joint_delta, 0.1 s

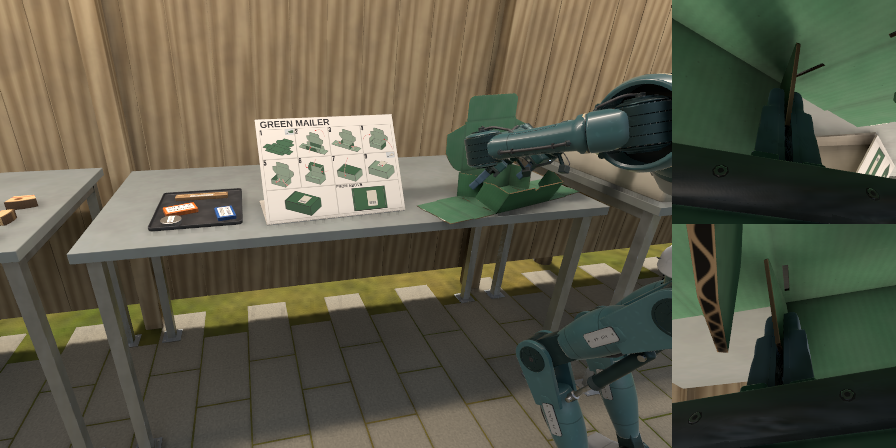R joints 72 39 -90 111 39 -72 74, 517 -111 53, 58 8 -81, -11 99 1, 2. L joints 70 20 -87 95 38 -102 106, 523 110 51, 46 37 -81, -57 82 5, 2. Torso joints 339. Base. Camera -340 1105 475, 79 -44 -42, -48 -88 1

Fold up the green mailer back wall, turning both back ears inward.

R497424498468467381635498 L511587470599481596412498 B500500500
